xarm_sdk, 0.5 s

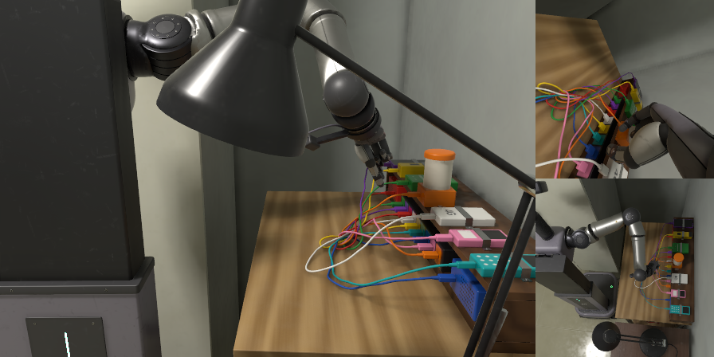R -22 -551 167, -5 -39 -92, 96 -26 6, 14, tips 13 20 104, 13 58 105, 6 36 62, -9 34 55. Base. Camera -808 -349 392, 96 1 -28, 0 -100 -1
arm.set_servo_cartesian([-21.6, -551.0, 166.9, 176.2, 23.1, 73.2])
arm.set_gripper_position(152)
arm.move_thumb(13.1, 20.1, 103.9)
arm.move_index(12.7, 58.2, 105.4)
arm.move_middle(5.6, 36.1, 61.6)
arm.move_ring(-8.5, 33.8, 54.7)
base.move(0.0, 0.0, 0.0)

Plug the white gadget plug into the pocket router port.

arm.set_servo_cartesian([21.7, -460.0, 207.6, 179.5, 2.1, 53.3])
arm.set_gripper_position(159)
arm.move_thumb(13.2, 19.9, 104.0)
arm.move_index(12.5, 58.2, 105.4)
arm.move_middle(5.5, 36.4, 62.1)
arm.move_ring(-8.6, 33.8, 54.9)
base.move(0.0, 0.1, 0.0)
